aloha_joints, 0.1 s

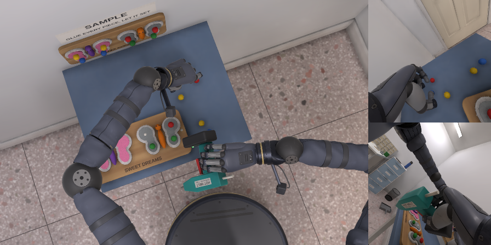R joints 62 45 -77 126 110 -18 -53, 373 64 944, 15 71 -69, -17 71 69, 22, tips 15 27 125, 20 64 125, 4 63 125, -12 62 122, -29 60 109. L joints 90 32 -103 72 119 -47 -42, 627 98 832, 0 0 -100, -34 94 0, 14, tips 17 -27 106, 17 -67 108, 7 -44 74, -10 -40 66, -21 -39 60. Torso joints 596. Base. Camera 318 136 2164, 14 -2 -99, -13 -99 0
[1.573, 0.551, -1.800, 1.257, 2.070, -0.828, -0.733, 0.14, 0.017, -0.027, 0.106, 0.017, -0.067, 0.108, 0.007, -0.044, 0.074, -0.010, -0.040, 0.066, -0.021, -0.039, 0.060, 1.084, 0.786, -1.335, 2.198, 1.918, -0.306, -0.921, 0.23, 0.015, 0.027, 0.125, 0.020, 0.064, 0.125, 0.004, 0.063, 0.125, -0.012, 0.062, 0.122, -0.029, 0.060, 0.109, 0.596, 0.000, 0.000, 0.000]

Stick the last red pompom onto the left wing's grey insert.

[1.535, 0.441, -1.805, 1.141, 2.067, -0.797, -0.719, 0.14, 0.017, -0.027, 0.106, 0.017, -0.067, 0.108, 0.007, -0.044, 0.074, -0.010, -0.040, 0.066, -0.021, -0.039, 0.060, 1.083, 0.789, -1.337, 2.205, 1.916, -0.305, -0.922, 0.07, 0.014, 0.061, 0.112, 0.020, 0.048, 0.119, 0.004, 0.055, 0.121, -0.011, 0.057, 0.120, -0.027, 0.058, 0.108, 0.598, 0.000, 0.000, 0.000]
